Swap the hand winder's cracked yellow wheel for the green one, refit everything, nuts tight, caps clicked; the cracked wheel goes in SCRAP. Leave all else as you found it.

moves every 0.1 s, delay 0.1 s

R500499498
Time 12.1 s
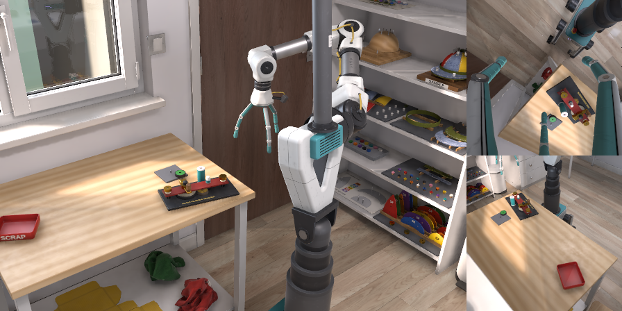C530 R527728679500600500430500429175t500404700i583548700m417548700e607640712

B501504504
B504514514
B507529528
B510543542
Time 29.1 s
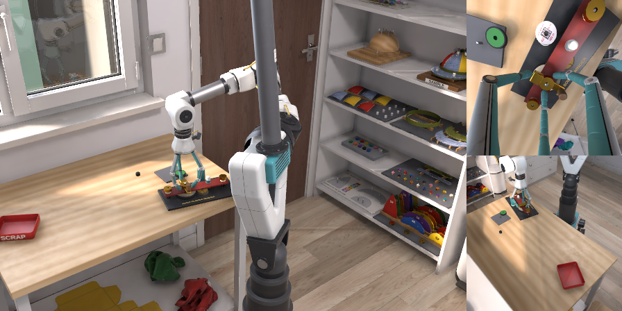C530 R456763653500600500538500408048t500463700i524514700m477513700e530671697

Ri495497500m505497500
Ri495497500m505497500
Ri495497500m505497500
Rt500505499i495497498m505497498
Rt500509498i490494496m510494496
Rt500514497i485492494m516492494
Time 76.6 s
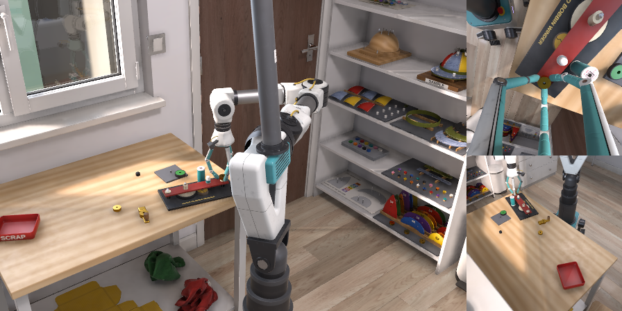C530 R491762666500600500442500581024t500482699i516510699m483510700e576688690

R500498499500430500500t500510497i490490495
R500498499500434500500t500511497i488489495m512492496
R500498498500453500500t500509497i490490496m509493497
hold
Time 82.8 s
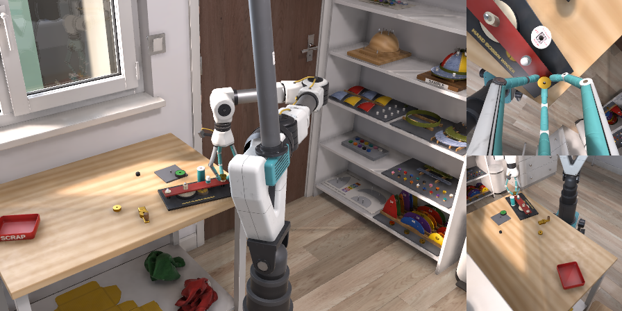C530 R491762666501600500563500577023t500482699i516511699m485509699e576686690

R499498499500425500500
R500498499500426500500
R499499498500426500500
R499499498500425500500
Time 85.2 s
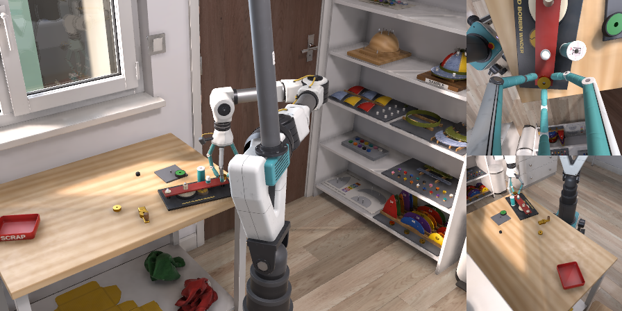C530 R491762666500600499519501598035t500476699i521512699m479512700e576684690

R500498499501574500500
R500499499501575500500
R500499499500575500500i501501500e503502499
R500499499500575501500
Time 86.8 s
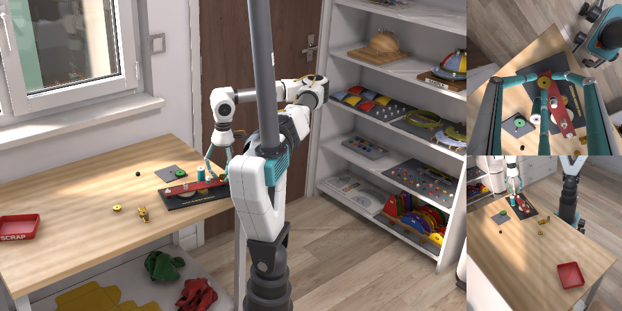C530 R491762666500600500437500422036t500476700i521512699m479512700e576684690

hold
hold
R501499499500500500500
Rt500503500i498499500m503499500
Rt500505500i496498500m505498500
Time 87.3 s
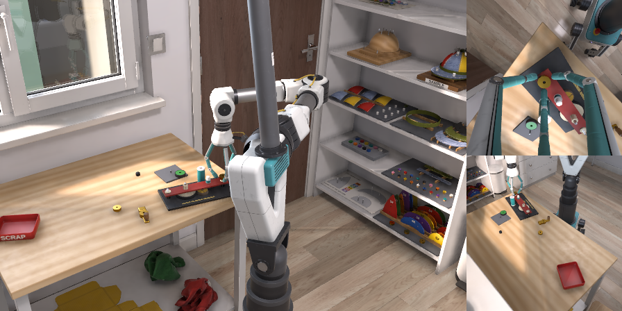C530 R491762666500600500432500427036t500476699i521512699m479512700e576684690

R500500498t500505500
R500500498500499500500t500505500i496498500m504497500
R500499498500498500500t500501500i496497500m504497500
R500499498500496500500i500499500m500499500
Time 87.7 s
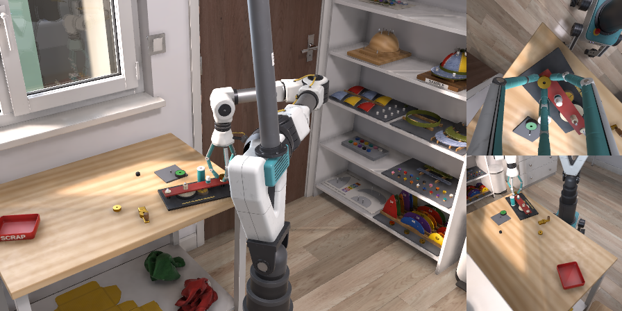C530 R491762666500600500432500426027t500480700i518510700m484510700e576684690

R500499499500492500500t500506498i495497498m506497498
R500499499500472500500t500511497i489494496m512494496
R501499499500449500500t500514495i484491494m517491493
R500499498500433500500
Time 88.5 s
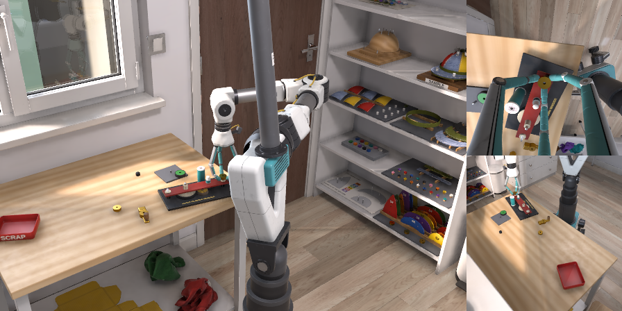C530 R491762666500600500532500405023t500482699i516509699m485509699e576683690

R500498499500426500500
R500498499500426500500
R500498499500425500500
R500498499500425500500e504500499
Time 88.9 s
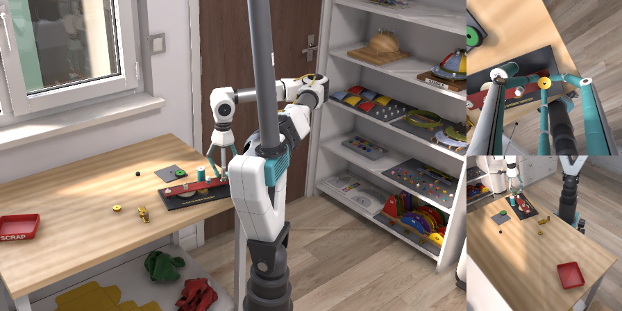C530 R491762666500600500594500465023t500482699i516510699m485509699e576683690

R501498499500425501500
R501498498500425501500t500508498i491494497m511494496
R500498499501426500500
R500499499501426500500m512494496
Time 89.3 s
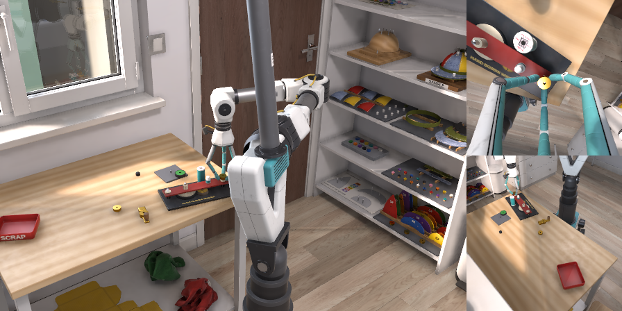C530 R491762666500600499585501552024t500482699i516510699m484509699e576683690

R500499499500426500500
R500498499500425500500
R500498499500425500500t500510497i490493496m514493495
R500499499500425500500t500508498i491494497m512494496e503501500
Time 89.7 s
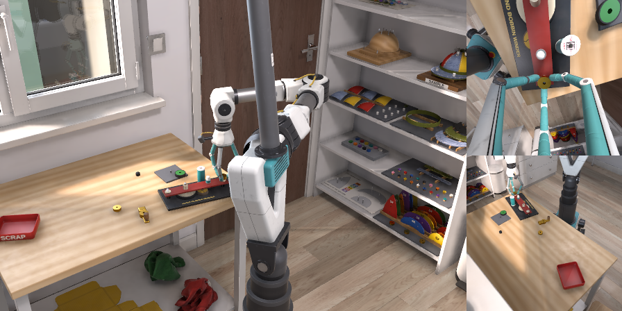C530 R491762666500600500512500599024t500482699i516510699m484509699e576683690

R500499499500425500500
R500498499500426500500t500509497m513494495
R500499498500426500500i490494497
R500498498500426500500t500510497i489494496m514493495
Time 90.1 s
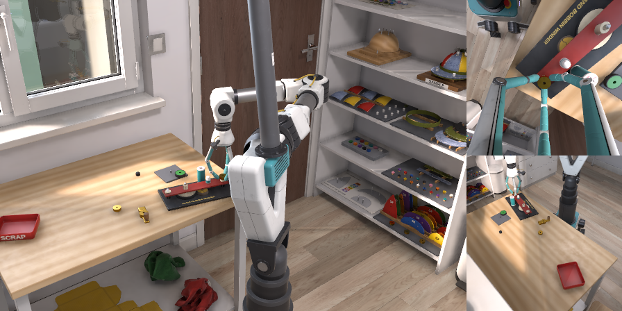C530 R491762666500600500430501572024t500481699i516509699m484509699e576683690

R500498498500429500500
R500498499501450500500t500508498i491494497m512494496
R500498499501474500500
hold
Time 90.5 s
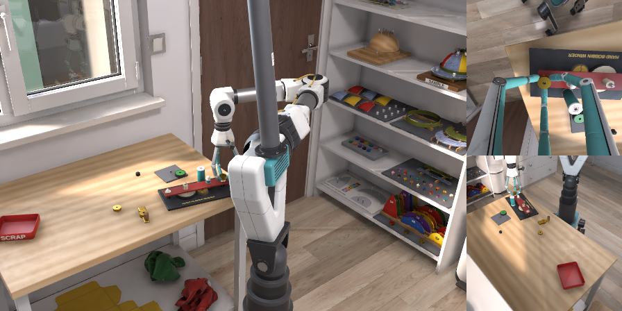C530 R491762666500600500400500505024t500481699i516510699m484509699e576683690

hold
hold
R500499498500503500500t500507498i493496498m509496497
R500499498500509500500t500502499i497499499m503498499
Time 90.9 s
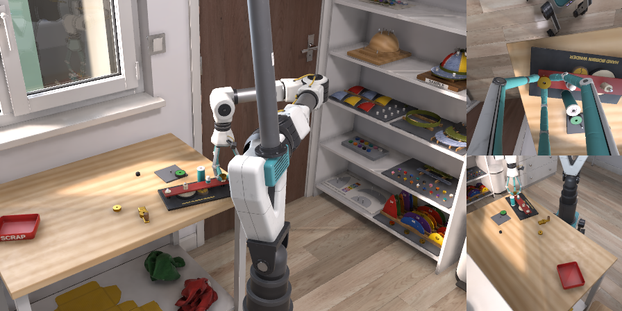C530 R491762666500600500400500502024t500481699i516509699m485509699e576683690

R500499499500529500500t500499500i501500500m499500500
R500498499500550500500t500499500i501501500m499500500
R500498499500565500500t500498500i501502500m498500500
R500498498500571501500t500497500i502502500m498501500e505501499
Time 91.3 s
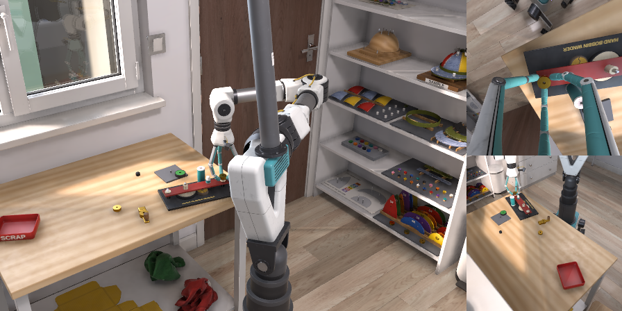C530 R491762666501600500408501540027t500480699i518510699m483510699e576683690

R500499498500572501500t500496500m497501500
R500499498500572501500
R501499499500572500500t500499500i501501500m498501500
R501499499500572500500
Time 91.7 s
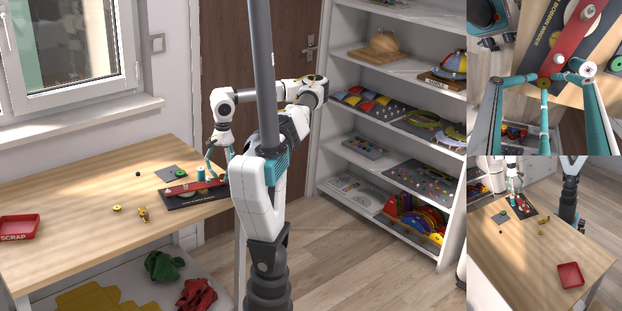C530 R491762666500600500471500596034t500476699i520512699m480511699e576684690

R501499499500573500500m499501500
R500498499500573500500i501500500
R500498498500572500500
R500499498500572500500
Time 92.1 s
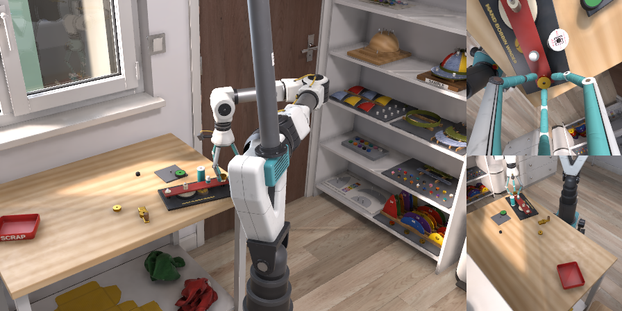C530 R491762666500600500555500583036t500476699i521512699m479512700e576683690

R500499498500572500500
R500498499500572500500
R501498499500572500500
R501499499500572500500
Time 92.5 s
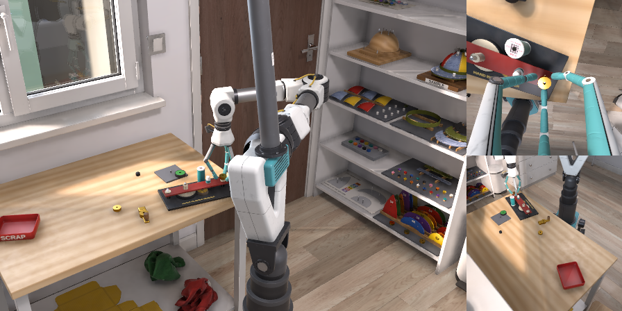C530 R491762666500600499599500512036t500476699i521512699m479512700e576683690

R501499498501572500500e503503500
R500499498501572500500
R500498498500572500500
R500499499500573500500
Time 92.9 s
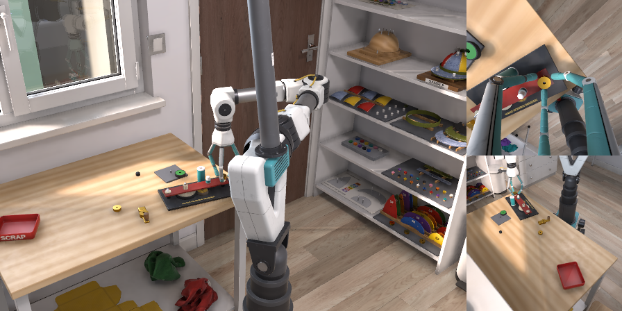C530 R491762666500600500573500432036t500476699i521512699m479512700e576684690

R500499499500573500500
R500499499500572500500
R500499499500572500500
R500498499500572500500
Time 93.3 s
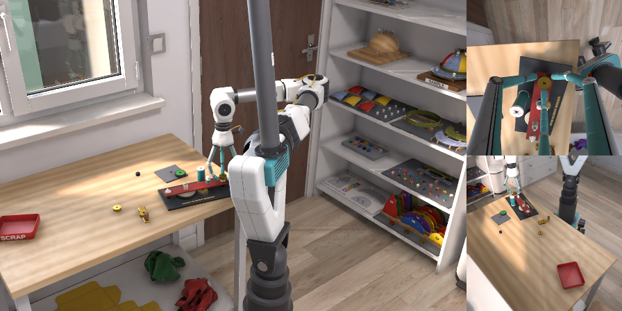C530 R491762666500600500495500400036t500476699i521512699m479512700e576683690

R500498498500572500500
R500499498500568500500
R501499498500548500500
R500499499500525500500
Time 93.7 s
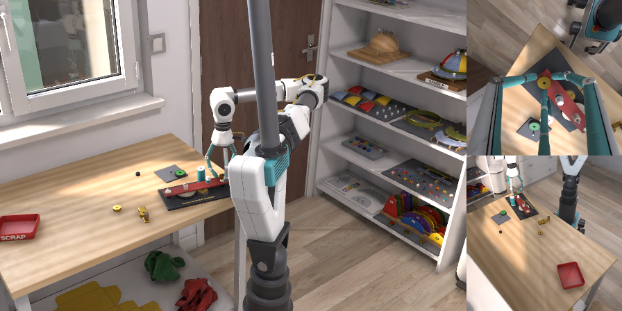C530 R491762666500600500422500437036t500476699i521512699m479512700e576683690

hold
hold
hold
Rt500502500i498499500m502499500
R500498498t500505500i496498500m504497500
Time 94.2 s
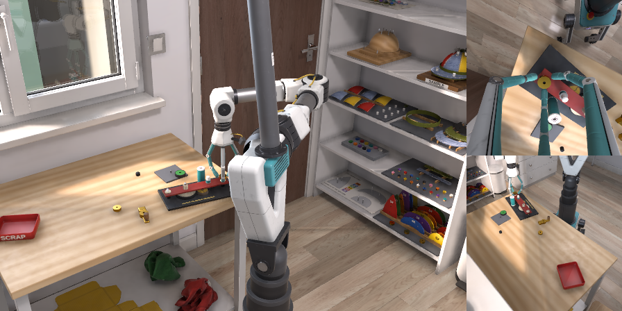C530 R491762666500600500415500448036t500476699i521512699m479512700e576683690

R500498498500499500500m504497500
R500498498500498500500t500505500i496498500m504497500
R500499499500496500500t500501500i496498500m505498500
R500499499501492500500t500499500i496497500m505498500
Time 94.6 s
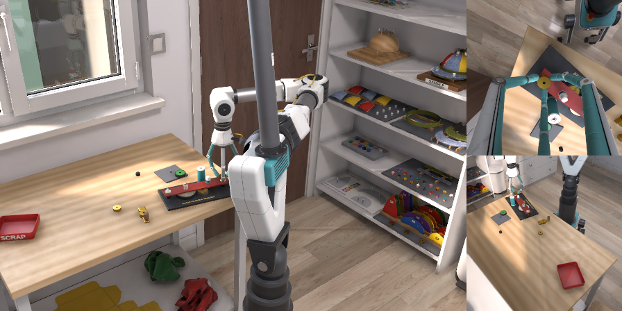C530 R491762666500600500415500447027t500480700i517510700m483509700e576683690

R500499499501472500500t500505499i495497498m506497498
R501499498500451500500t500510497i489493496m510494496
R501499499500435500500t500515495i484490493m515492493
R501498499500430500500t500511496i488490495m512493495
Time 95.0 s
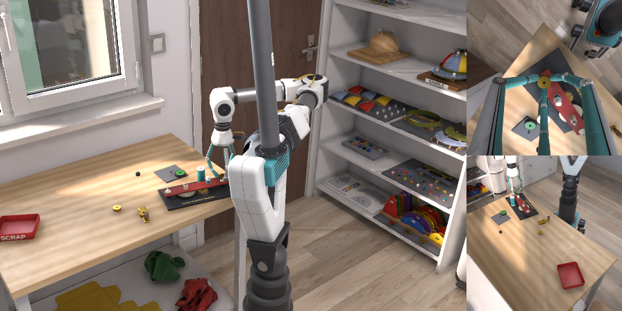C530 R491762666500600500441500419024t500481699i516511699m484508700e576683690

R500498499500428500500t500510497m513493495e504500499
R500498498500428500500
R500498499500428500500i489489495
R500498499500428500500
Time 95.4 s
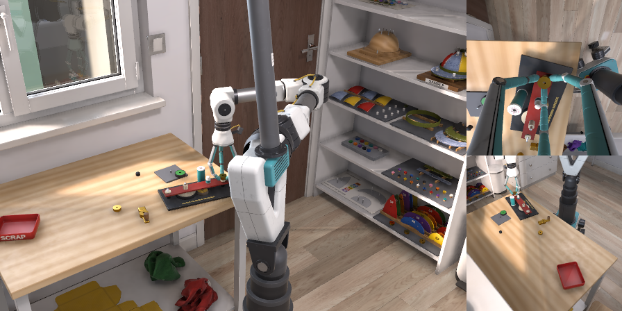C530 R491762666500600500523500403024t500482699i516510699m484509699e576683690

R500498499500427500500t500508498i491491496m510494496
R500498499500427501500
R500498498500427501500
R500498498500428501500
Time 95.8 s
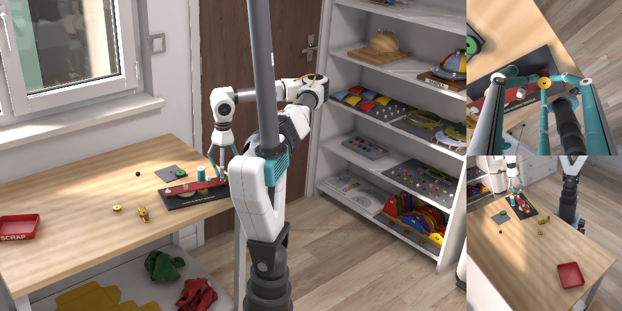C530 R491762666500600499589500455024t500482699i516510699m484509699e576683690

R500498498501428500500
R500498499501428500500e503502500
R500498499501428500500
R500498499500428500500
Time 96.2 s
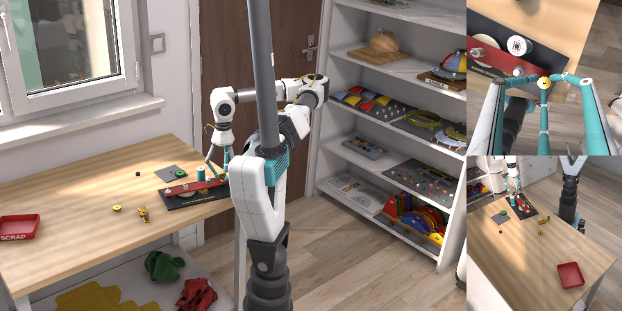C530 R491762666500600500592500540024t500482699i516510699m484509699e576683690

R500498498500428500500
R500498498500427500500i491493497m512495496
R500498498500427500500
R500498499500427500500
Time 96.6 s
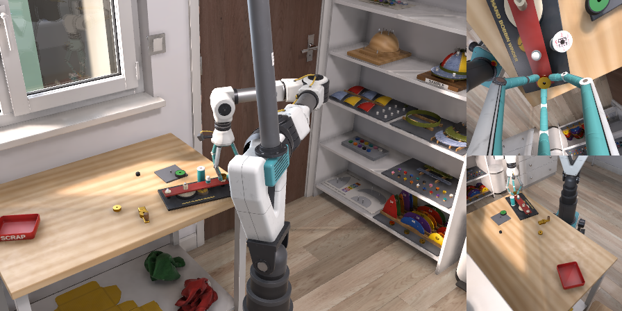C530 R491762666500600500529500596024t500482699i516508699m484509699e576683690

R500498499500428500500
R500498499500428500500t500509498i490493497m513494496
R500498499500428500500t500509497i489493496
R500498498501428500500
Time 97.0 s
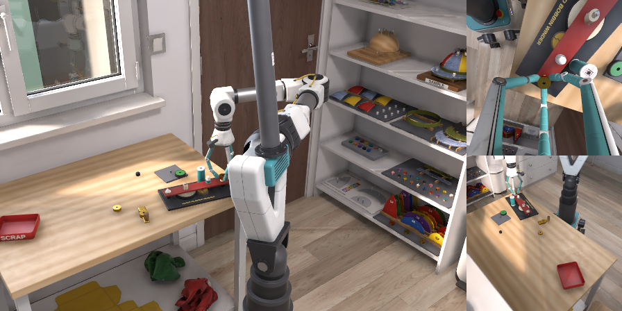C530 R491762666500600500445500584024t500482699i516508699m484508699e576683690

R500498498501428500500i489494496
R500498498501432500500e503502500
R500498499500452500500
R500498499500475500500
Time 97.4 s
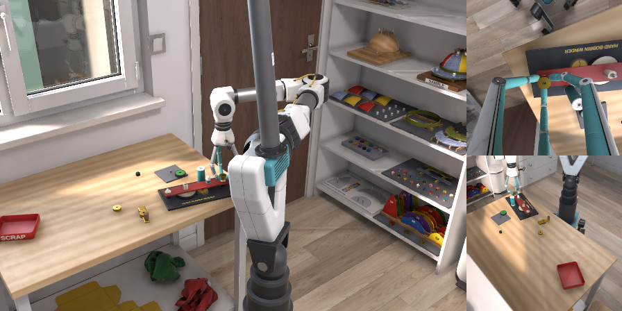C530 R491762666500600500401500515024t500482699i516508699m484508699e576683690

Rt500510497i488493496m514493495
Rt500511496i486493495m515492494
Rt500508498i490495497m511494496
Rt500506499i493496498m509496497
R500498499500503500500t500502499i498499499m503499499
R500498499500509500500t500499500i501500500m499500500
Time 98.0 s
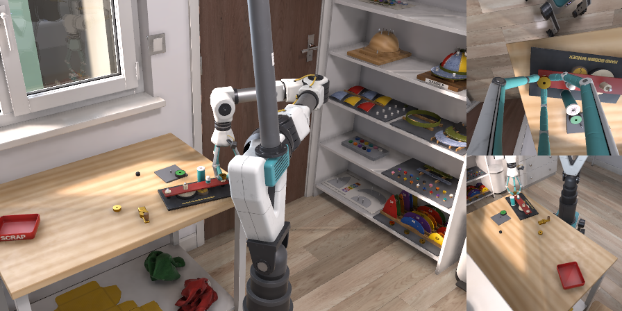C530 R491762666500600500400500502024t500481699i516508699m484508699e576684690

R500499499500528500500i501501500m499501500
R500499498500548500500t500498500i501501500m498501500
R500499498500563500500t500498500i501502500m498501500
R500499498500568500500t500497500i502502500m497501500
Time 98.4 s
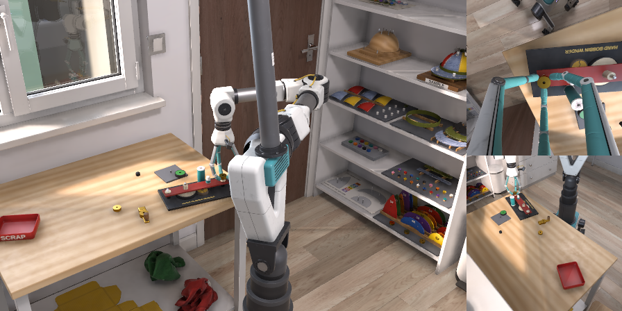C530 R491761666500600500405500530028t500479699i518509699m482510699e576683690

R500498499500569500500t500499500
R501498499500569500500t500499500m498501500
R501499499500570500500t500499500i501501500m499501500
R501499498500570500500
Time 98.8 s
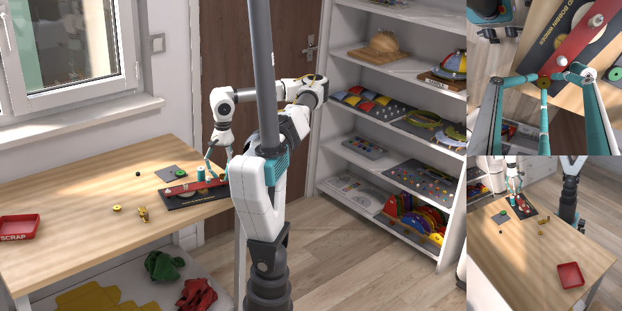C530 R491761666500600500457500590033t500477699i520511699m479511700e576683690

R500498498500570500500m500501500
R500498498500570500500
R500499499500570500500
R500499499500569500500e504500499
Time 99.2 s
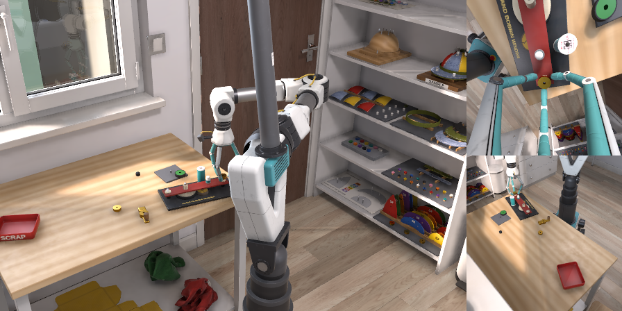C530 R491761666500600500539500592035t500476699i521512699m479512700e576683690

R500499499500569500500
R500498499500566500500
R501498498501547500500
hold
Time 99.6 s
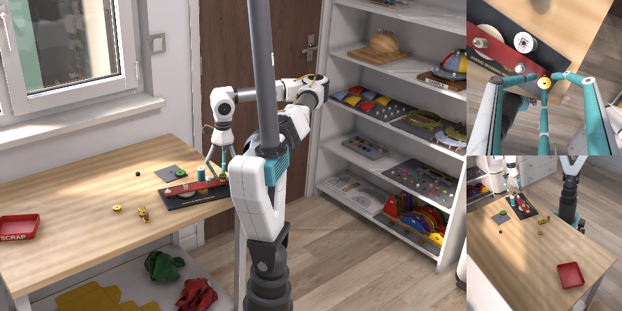C530 R491761666500600499594500533035t500476699i521512699m479512700e576683690

R500499498
R500499499500501500500
hold
Rt500502500i498499500m503499500
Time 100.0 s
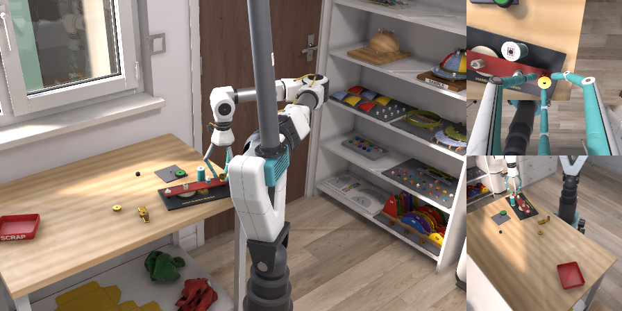C530 R491761666500600500599500513035t500476699i521512699m479512700e576683690

Rt500504500i496498500m505498500
hold
R500499499500499500500t500504500i496498500m504497500
R500499499500498500500t500504500i496498500m504497500
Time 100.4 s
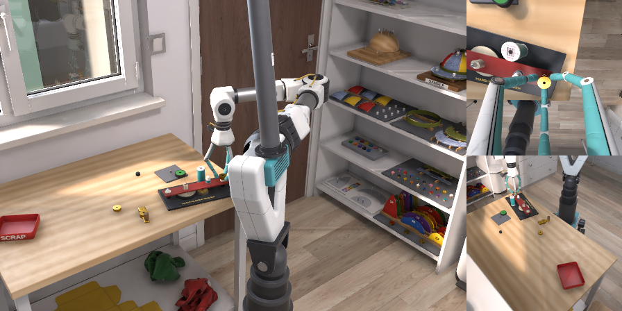C530 R491761666500600500599500513028t500479699i518510699m483510700e576683690

R500499499500496500500t500499500i496498500m500499500
R501499499500492500500t500503499i496498499m505497498
R501499498500473500500t500507498i491495497m511494496
R500498498500453500500t500510497i490494496m513494495
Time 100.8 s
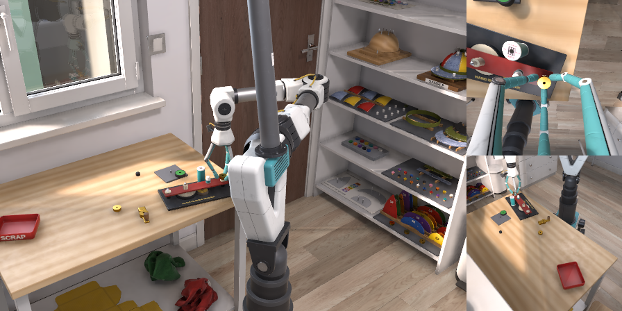C530 R491761666500600500598500517026t500480699i516509700m483509700e576683690

R500498498500437500500i491493496m513495496
R500497499500432500500i490492496m513496496
R500497499500431500500i490491496
R500496499500431501500m514496496e504502499
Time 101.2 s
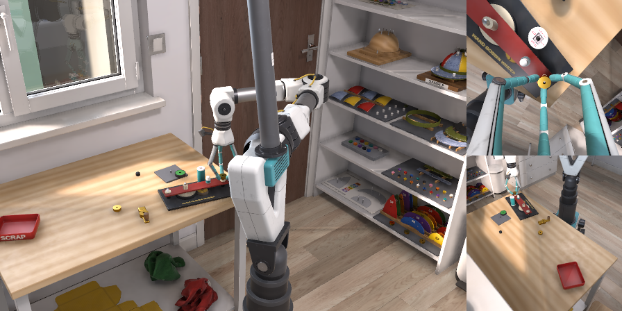C530 R491761666500600499568500573024t500482699i515510699m484508699e576683690

R500497499500430501500t500509497i488490495m515495495e504500497
R500497499500430501500t500511497i486489494m517494494
R500497499500430500500
R500496498501430500500
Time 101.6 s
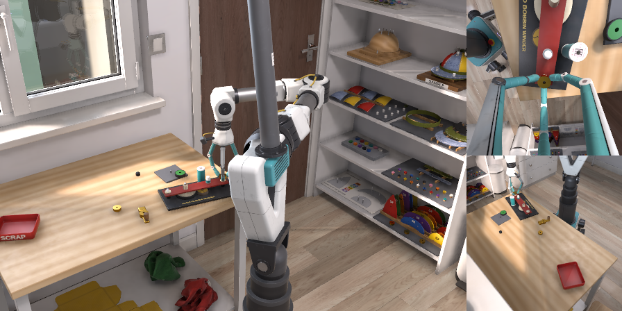C530 R491761666500600500491500600024t500481699i516509699m484508699e576683690

R500497498501430500500
R500497498500430500500
R500497498500430500500
R500497498500434500500
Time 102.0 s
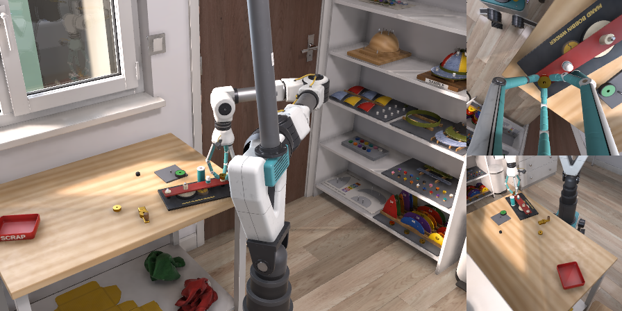C530 R491761666500600500420500560023t500482699i516509699m485508699e576683690

R500497498500454500500
R500497498500476500500
Rm517495495
hold
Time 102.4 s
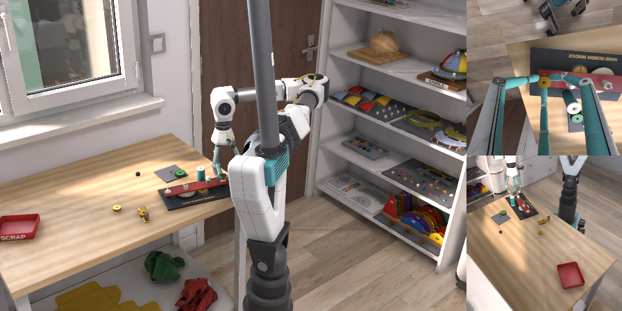C530 R491761666500600500400500503023t500482699i516509699m485508699e576683690

hold
R500497498501503500500t500508498i489491496m513496496
R500497498501509500500t500503500i496497499m504499499
R500497498500528500500t500499500i500501500m499500500
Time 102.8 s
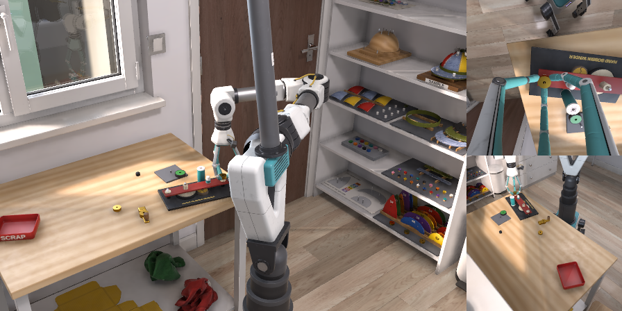C530 R491761666500600500400500502024t500482699i516509699m485509700e576683690

R500498498500549500500t500499500i501501500m498500500
R500498498500563500500t500499499i501502499m498501499e501502500
R500499499500568500500t500498500i502502500m498501500
R500500499500569500500t500497500i502502500m497501500
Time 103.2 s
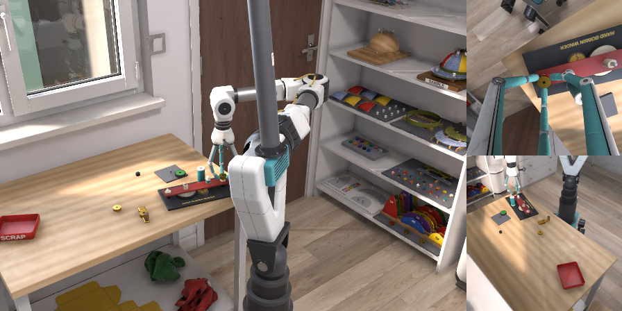C530 R491761666500600500412500548028t500480699i518510700m482510700e576683690

R501500499500570500500
R501500499500570500500i502501500m497501500
R501499499500570500500
R501499499500569501500t500499500m499501500
